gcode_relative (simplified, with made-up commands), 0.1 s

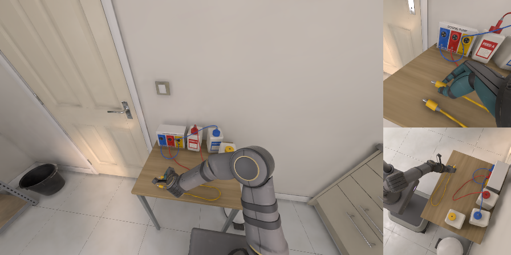R 380 366 52, 4 55 -83, 100 -8 0, 4, tips 13 27 104, 13 49 106, 5 38 53. Base. Camera 25 171 699, 78 10 -62, 13 -99 0

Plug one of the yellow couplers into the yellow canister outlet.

G91 G1 X0.4 Y-11.9 Z16.7 A-2.8 B0.4 C-0.5 S0.0
